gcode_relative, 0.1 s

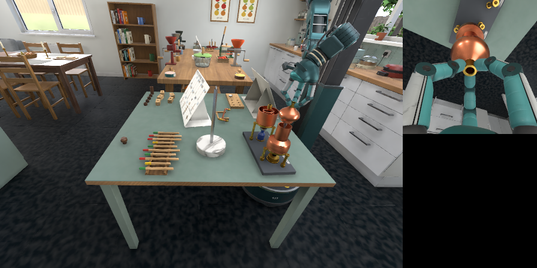R 242 512 328, 1 -1 -100, -100 -8 -1, 15, tips 0 -16 150, 14 8 150, -12 7 149. Base. Camera 534 1176 594, 9 -82 -57, -99 -13 4

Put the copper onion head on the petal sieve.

G91 G1 X-0.4 Y0.3 Z-2.5 A-0.1 B-0.3 C0.0 S0.1
